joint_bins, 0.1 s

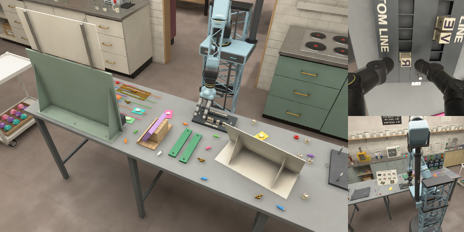R joints -16 38 -2 131 1 6 14, 539 111 56, 8 0 -100, 100 0 8, 32, tips 0 -32 176, 30 123 159, 0 24 178, -30 122 159. Torso joints 633. Base. Camera 1829 562 1192, -66 -36 -66, -47 88 -1

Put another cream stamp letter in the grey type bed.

135 122 129 130 126 133 124 45 128 129 128 128 128 128 128 128 128 128 128 128 128 128 128 128
